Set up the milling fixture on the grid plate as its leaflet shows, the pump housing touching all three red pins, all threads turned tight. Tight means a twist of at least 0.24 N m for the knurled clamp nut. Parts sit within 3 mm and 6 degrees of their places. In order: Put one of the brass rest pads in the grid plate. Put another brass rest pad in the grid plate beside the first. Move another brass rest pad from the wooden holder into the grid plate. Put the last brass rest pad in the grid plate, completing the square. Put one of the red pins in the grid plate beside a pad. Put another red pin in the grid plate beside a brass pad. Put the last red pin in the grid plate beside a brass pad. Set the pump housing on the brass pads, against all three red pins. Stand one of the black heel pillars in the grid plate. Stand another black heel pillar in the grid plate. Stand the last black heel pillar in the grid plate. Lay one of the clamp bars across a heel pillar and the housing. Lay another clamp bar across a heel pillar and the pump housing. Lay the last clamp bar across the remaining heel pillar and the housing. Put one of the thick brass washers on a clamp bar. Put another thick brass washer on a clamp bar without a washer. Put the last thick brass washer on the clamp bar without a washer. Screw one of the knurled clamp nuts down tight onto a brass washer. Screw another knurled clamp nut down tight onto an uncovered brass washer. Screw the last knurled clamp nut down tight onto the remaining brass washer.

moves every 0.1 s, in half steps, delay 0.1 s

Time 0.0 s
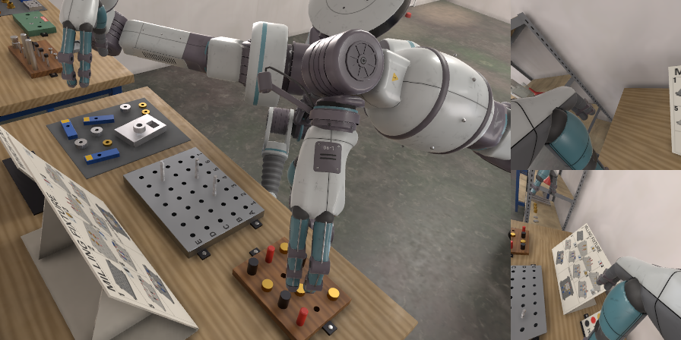C540 R423606452500600500496500400119t521486652i530630654m506630655e399631554 L529612346501600500503500600119t522514652i530370654m506370654e634597405

hold
L500502500
R500502500
Re502494508 Le503496501
Re503488514
Re503488516 L500500500
Re504484518 Le503494501
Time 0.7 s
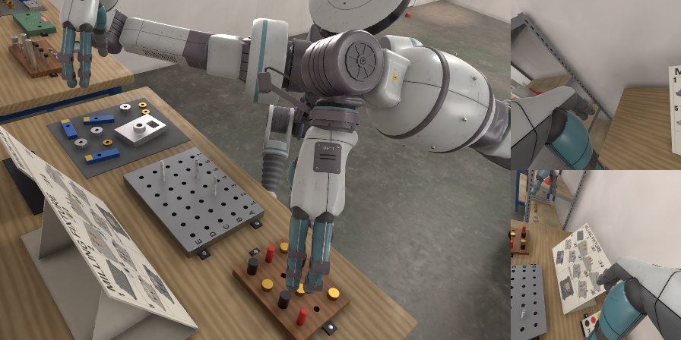C540 R423606452500600500496500400119t521486652i530630654m506630655e399630555 L529612346501600500503500600119t522514652i530370654m506370654e634595405

Re505482520 L500504500e503492501
Re504478522 Le505486502
Re505478524 L500502500e505486502
Re507476528 Le505482502
R500502500e507474528 Le505482502
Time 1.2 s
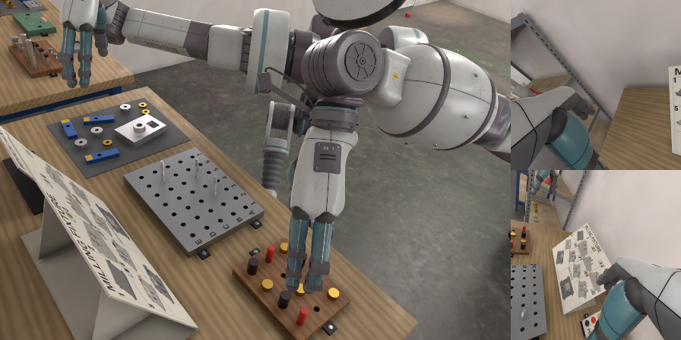C540 R423606452500600500496500400119t521486652i530630654m506630655e400625560 L529612346501600500503500600119t522514652i530370654m506370654e635592406

Re507472528 Le506478504
Re508476525 Le505484502
Re508474525 Le505484502
R500500500e509470527 Le506476504
Re509468529 Le506478504
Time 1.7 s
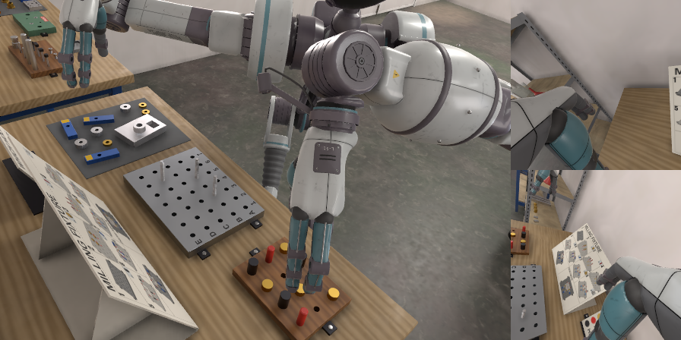C540 R423606452500600500496500400119t521486652i530630654m506630655e402618567 L529612346501600500503500600119t522514652i530370654m506370654e637587406

Re509468527 Le506478504
Re509468527 Le506474504
Re507468523 Le505476506
Re506468522 Le503478505
Re506466522 Le503474507
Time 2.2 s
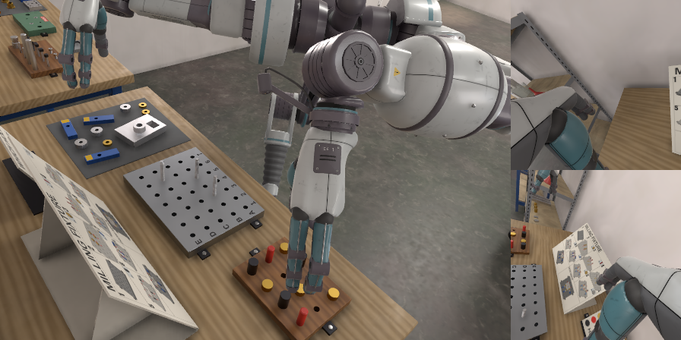C540 R423606452500600501496501400119t521486652i530630654m506630655e404609574 L530612346501600500503500600119t522514652i530370654m506370654e638581408

Re507464523 L498500501e503472507
Re505468520 Le503476507
Re503472516 Le502478508
Re504474513 L500496500e502476508
R500498500e504476513 Le502480508
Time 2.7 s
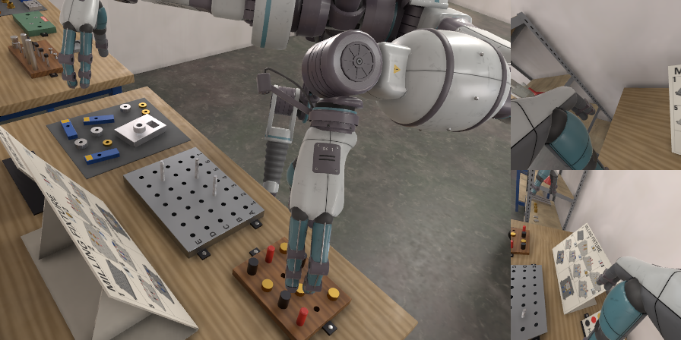C540 R423606452500600500496500400119t521486652i530630654m506630655e406600579 L529612346501600500503500600119t522514652i530370654m506370654e639574409

Re503480510 Le501486506
Re503482510 Le501484506
L500498500
R500496500e501492506 Le500490504
Re501492506
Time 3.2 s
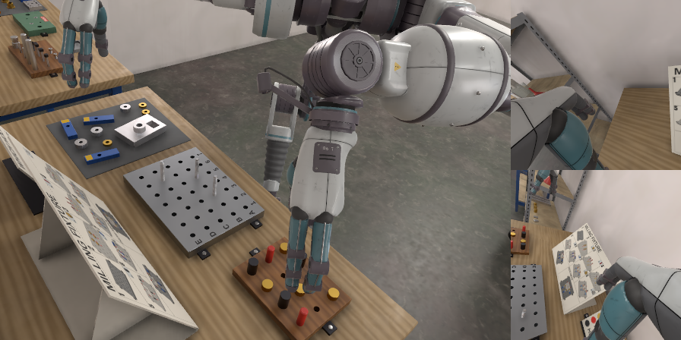C540 R423606452500600500496500400119t521486652i530630654m506630655e406595581 L529612346501600500503500600119t522514652i530370654m506370654e639570411

R500496500
hold
hold
hold
hold
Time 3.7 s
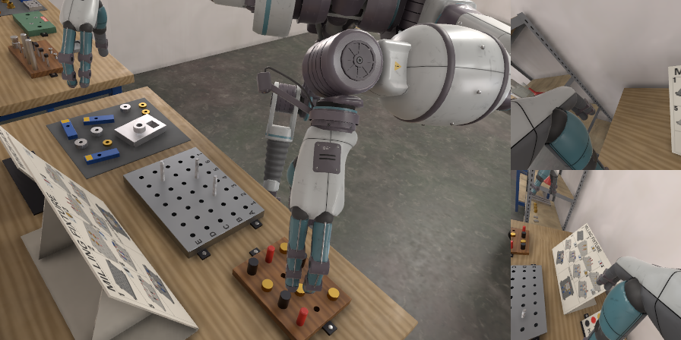C540 R423606452500600500496500400119t521486652i530630654m506630655e407594582 L529612346501600500503500600119t522514652i530370654m506370654e639569411

hold
hold
Li502500500m501500500
Li503500500m502500500
Li503500500m503500500
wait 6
Ri502500500m501500500
Ri503500500m502500500
Ri503500500m503500500
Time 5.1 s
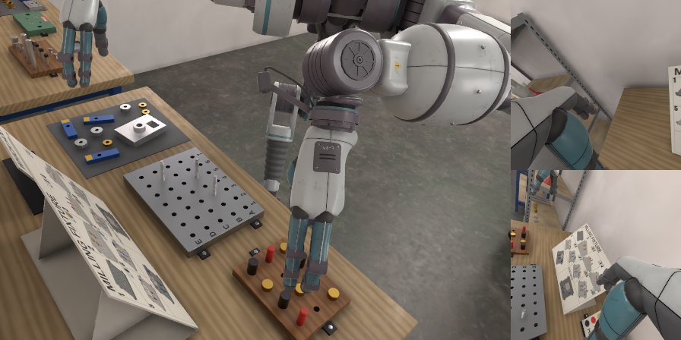C540 R423606452500600500496500400119t521486652i530629654m506630655e407594582 L529612346501600500503500600119t522514652i533371654m509370654e639569411

hold
hold
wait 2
R501516515500480500500t500501500i500496501m500498500e508536507 L499522512500508500500t500499500i500504501m500502500
R504536531500458500500t500505501i500492501m500495500e519554520 L497548526498516501500t500495501i500508501m500505500e525526501
R507554547500444500500t500508501i500490501m500492500 L497574539498522501500t500492501i500510501m500508500e533540504
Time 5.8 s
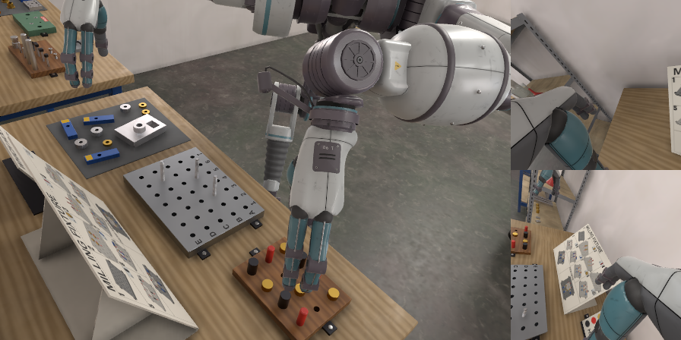C540 R423607453500600500502500400119t521487652i533628654m509630654e407597582 L529613347501600500505500600119t522513652i533372654m509370654e639570411

R509564560499438498500t500510501i500490500m500490500 L496578546498526501500t500490501i501510500m500510500e537542507
R511574568499432498500t500510501i500490500m500489500 L495598554500528500500t500490500i501510500m500511500e537556507
R511578568500426500500t500510500i500490500m500489500 L495600554499528503500t500490500i500510500m500511500e535558508
R510578566502422499500t500511500i501489500m500489500 L494596552499530503500t500490500i500511500m500511500e534556510
R510578566504420498500t500511500i500489500m500489500 L495600549501530502500t500489500i500511500m500511500e532556511
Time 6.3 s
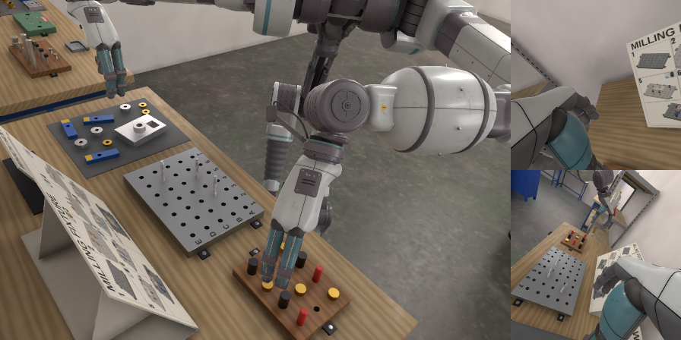C540 R426624469499600499558499418092t522501654i533611655m509615654e415608593 L528636360500600498529502596092t522499653i534389655m509385654e648582413

R510576566504420498500t500510500i500490500m500489500 L495600549501530502500t500489500i500511500m500511500e528556513
R511578568502418499500t500510500i500490500m500489500 L496600546499528503500t500489500i500510500m500511500e527556514
R512578570502418499500t500509500i500495500m500489500 L497592539499526503500t500489500i500510500m500511500e520552513
R511580568504422498500t500510500i500495500m500495500 L499586530501524502500t500490500i500511500m500511500e517548512
R510580562504424498500t500502500i500496500m500495500e491478495 L501568515501520502500t500491500i500507500m500511500e512536510
